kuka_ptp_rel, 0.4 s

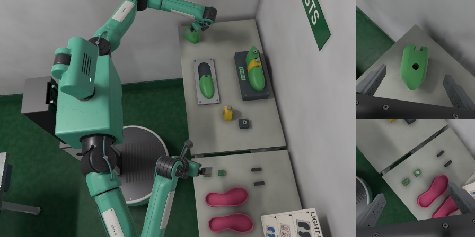R joints 51 71 -32 143 -103 88 2, 440 -275 1097, 49 19 -85, 79 -50 34, 110. L joints 77 64 -88 83 -113 103 142, 556 584 913, -27 42 -87, 85 53 -1, 101. Torso joints 650. Base. Camera 391 -539 2203, 0 40 -92, 99 -11 -5

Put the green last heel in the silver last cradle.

L: PTP_REL {A1 -6.08, A2 -0.88, A3 -1.19, A4 -3.32, A5 -1.97, A6 -7.50, A7 0.79}
